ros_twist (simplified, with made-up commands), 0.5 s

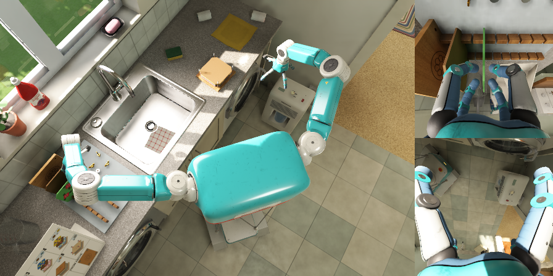R 528 -390 122, 0 0 -100, 7 -100 0, 126, tips 0 -93 110, 91 0 111, 0 92 111, -92 0 111. L 295 738 159, -31 39 -87, -15 -92 -36, 29, tips 0 21 123, 21 0 123, 0 -21 123, -21 0 123. Base. Camera -199 197 1438, 35 -8 -93, -29 -96 -3

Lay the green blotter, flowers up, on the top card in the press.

right_twist: {linear: {x: 0.000, y: 0.000, z: 0.000}, angular: {x: 0.00, y: 0.00, z: 0.00}}
right_gripper: {position: 0.126}
right_thumb: {thumb_x: 0.000, thumb_y: 0.000, thumb_z: 0.000}
right_index: {index_x: 0.000, index_y: 0.000, index_z: 0.000}
right_middle: {middle_x: 0.000, middle_y: 0.000, middle_z: 0.000}
right_ring: {ring_x: 0.000, ring_y: 0.000, ring_z: 0.000}
left_twist: {linear: {x: -0.007, y: 0.010, z: -0.021}, angular: {x: 0.00, y: 0.00, z: 0.00}}
left_gripper: {position: 0.029}
left_thumb: {thumb_x: 0.000, thumb_y: 0.000, thumb_z: 0.000}
left_index: {index_x: 0.000, index_y: 0.000, index_z: 0.000}
left_middle: {middle_x: 0.000, middle_y: 0.000, middle_z: 0.000}
left_ring: {ring_x: 0.000, ring_y: 0.000, ring_z: 0.000}
cmd_vel: {linear: {x: 0.000, y: 0.000}, angular: {z: 0.000}}
